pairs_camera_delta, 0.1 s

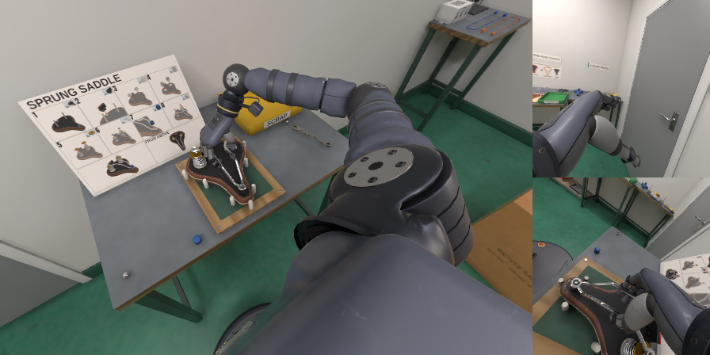R -123 -53 668, 11 64 76, -80 51 -31, 28, tips 15 20 124, 21 68 125, 4 60 125, -12 65 121, -27 88 109. L -578 172 135, -71 -10 70, 70 -21 68, 96, tips 15 12 123, 21 -106 124, 4 -106 125, -13 -107 122, -28 -104 102. Base. Head -50 53. Camera 1415, 0 -59 -80

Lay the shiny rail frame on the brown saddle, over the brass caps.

R: position x=+0 y=+4 z=+6 rotation rx=+0.0 ry=-0.4 rz=+0.3 grip=-15 thumb thumb_x=+1 thumb_y=+14 thumb_z=-2 index index_x=+0 index_y=-8 index_z=-1 middle middle_x=+0 middle_y=-3 middle_z=-1 ring ring_x=+0 ring_y=+0 ring_z=+0 little little_x=+0 little_y=+0 little_z=+0 | L: position x=+0 y=+0 z=+0 | base forward=+0 left=+0 turn_left=+0.0 | head pan=+0.1 tilt=+0.0
